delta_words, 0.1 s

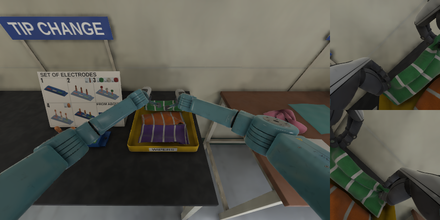R 79 460 562, 0 92 39, 0 -39 92, 0, tips 16 40 123, 21 53 125, 4 54 124. L -96 441 560, 0 92 39, 0 39 -92, 0, tips 15 -41 123, 21 -55 125, 4 -55 124. Base. Head 0 43. Camera 535, 0 68 73, 100 0 0

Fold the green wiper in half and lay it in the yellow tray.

R down 13 near 16t501509497i500494497m500499499 L down 16 near 20 tipaway 0 open 1t501493497i500506498m500502499 B500500500
